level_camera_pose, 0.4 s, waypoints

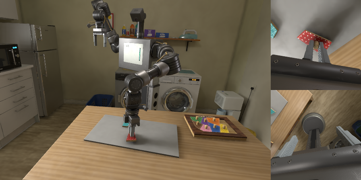R -270 70 1263, 0 100 0, -75 0 66, 110. L 2 499 734, 0 100 0, 34 0 -94, 14. Base. Camera 543, 1 32 95, 100 -5 0
R432517566500600500425500566110 L500625433500600500534500406014 B500500500

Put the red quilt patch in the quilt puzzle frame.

L507615435500600500533500406000
